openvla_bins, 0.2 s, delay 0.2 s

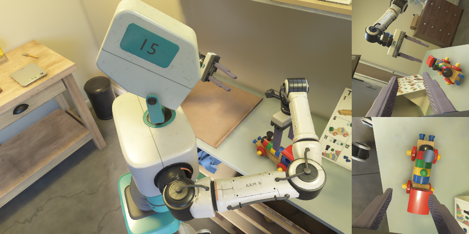R 408 94 998, 14 72 68, 82 -47 32, 74. L 237 -149 1149, 61 58 -54, -34 81 48, 50. Base. Camera 987, -12 -70 -70

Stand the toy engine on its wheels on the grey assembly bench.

128 131 118 128 128 128 146 128 128 128 128 128 128 100 128 128 128
